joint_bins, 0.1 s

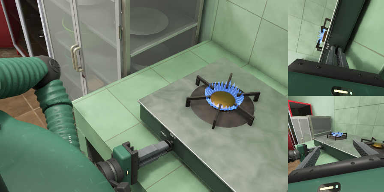R joints 96 61 13 145 64 63 -30, 315 -242 943, 83 55 -7, 55 -81 22, 110. L joints 31 115 36 124 136 102 -149, 450 8 806, 98 -20 -10, -12 -10 -99, 9. Torso joints 632. Camera 1 -342 1525, 53 51 -68, 70 -71 2

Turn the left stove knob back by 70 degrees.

128 128 128 128 128 128 128 255 127 127 128 128 129 129 124 0 128
